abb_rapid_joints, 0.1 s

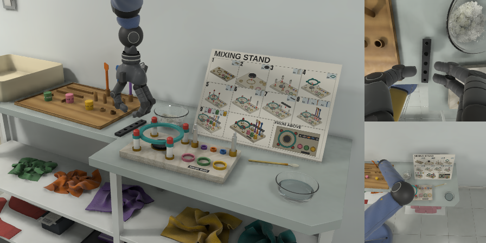R joints 107 32 -128 103 -58 8 -127, 758 -189 58, -1 2 -100, 28 -96 -2, 35, tips 0 -30 158, 15 28 160, -15 28 160. Torso joints 743. Base. Camera 133 -1138 518, 62 68 -40, 75 -66 3
MoveAbsJ [107.0,31.5,-127.7,103.2,-58.4,8.5,-126.9], vmax, fine, tool0;
g_MoveTo 35.4;
Set_thumb [0.0,-30.0,158.4];
Set_index [15.2,27.9,159.9];
Set_middle [-15.2,27.9,159.8];
Set_torso [742.7];
Set_base [0.0,0.0,0.0];

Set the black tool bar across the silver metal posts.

MoveAbsJ [107.2,31.7,-127.9,103.3,-58.1,8.6,-127.0], vmax, fine, tool0;
g_MoveTo 36.0;
Set_thumb [0.0,-28.7,158.3];
Set_index [15.2,27.1,159.8];
Set_middle [-15.2,27.2,159.7];
Set_torso [741.6];
